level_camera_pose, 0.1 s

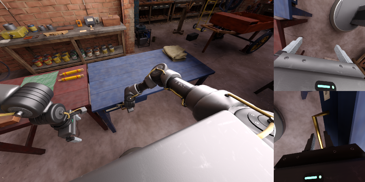R -78 753 410, -12 94 32, -36 -35 87, 29. L -316 512 150, -2 100 5, 37 5 -93, 110. Base. Camera 1456, 0 78 63, 100 0 0
R480688353488594532464465587029 L421628287498600505537505407110 B500500500

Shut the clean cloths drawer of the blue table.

R481687352
